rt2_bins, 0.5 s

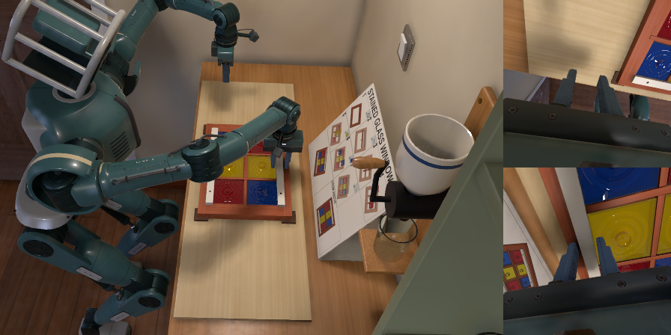R 556 43 52, 0 0 -100, -100 0 0, 29. L 385 324 157, 0 0 -100, 0 -100 0, 32. Base. Camera 438 -934 1118, 2 67 -74, 100 1 4

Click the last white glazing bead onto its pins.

0 112 97 166 128 128 128 188 128 128 128 128 128 128 180 128 128 128
